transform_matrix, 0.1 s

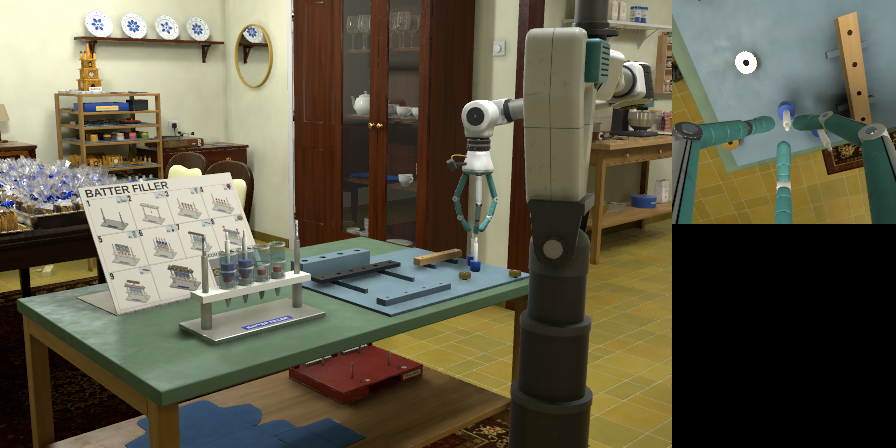R 302 -578 125, 0 0 -100, 35 -94 0, 22, tips 0 -18 199, 15 8 200, -15 8 199. Base. Camera -200 1322 507, 42 -89 -19, -90 -43 0
matrix: 0.937 0.348 0.004 0.302 0.348 -0.937 -0.004 -0.578 0.002 0.005 -1.000 0.125; gripper: 0.022; thumb: 0.000 -0.018 0.199; index: 0.015 0.008 0.200; middle: -0.015 0.008 0.199
base: 0.000 0.000 0.000

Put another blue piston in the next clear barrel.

matrix: 0.938 0.348 0.003 0.301 0.348 -0.938 -0.003 -0.582 0.001 0.004 -1.000 0.114; middle: -0.014 0.008 0.199
